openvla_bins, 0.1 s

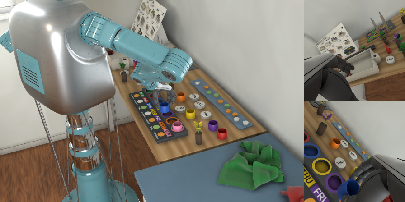R 53 15 1662, 8 85 52, 86 -32 40, 35, tips 15 21 124, 21 70 125, 4 72 125. L -403 -366 2021, 8 85 52, -72 41 -56, 96, tips 15 12 123, 21 -106 124, 4 -106 125. Base. Camera 983, -8 -85 -52

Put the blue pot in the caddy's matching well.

125 120 144 128 127 127 53 128 128 128 128 128 128 128 128 128 128 128 128 128 128 128 255 128 128 128 128 128 128 128 128 128 128 128 128
